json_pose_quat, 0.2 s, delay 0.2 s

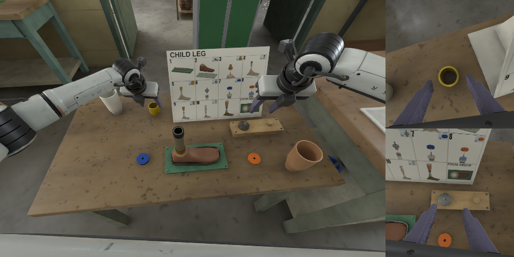R 541 -219 184, 38 0 -93, 2 -100 1, 55. L 665 212 70, 42 -1 -91, -4 -100 0, 72. Base. Head 2 53. Camera 144 3 579, 61 2 -79, 4 -100 0
{"right": {"position": [0.541, -0.219, 0.184], "rotation": [0.001, 0.981, 0.013, 0.192], "gripper": 0.055}, "left": {"position": [0.665, 0.212, 0.070], "rotation": [0.003, 0.977, -0.021, 0.213], "gripper": 0.072}, "base": [0.000, 0.000, 0.000], "head": [0.040, 0.918]}

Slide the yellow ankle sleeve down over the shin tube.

{"right": {"position": [0.548, -0.240, 0.178], "rotation": [0.000, 0.985, -0.001, 0.174]}, "left": {"position": [0.665, 0.213, 0.070]}, "head": [0.040, 0.917]}
